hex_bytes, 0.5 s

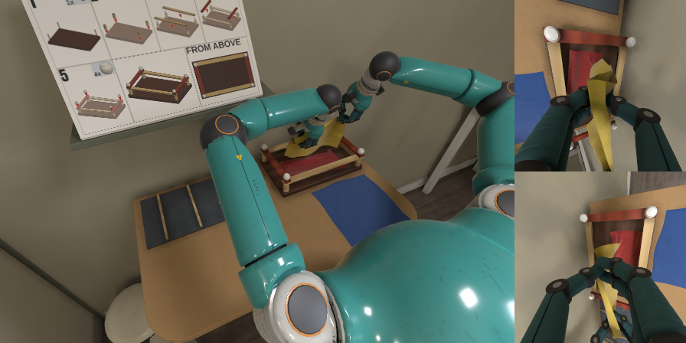R 278 484 768, -18 89 42, 37 46 -81, 0, tips 0 -4 143, 12 2 144, -12 4 145. L 136 528 697, -12 88 46, -37 -47 81, 0, tips 0 10 143, 12 -2 145, -12 -2 145. Base. Camera 719, -2 69 72, 100 3 0

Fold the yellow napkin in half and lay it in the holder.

809649970928801803FFF8008008008008008008008008008169C69786DA800818FFF800800800800800800800800800800800800
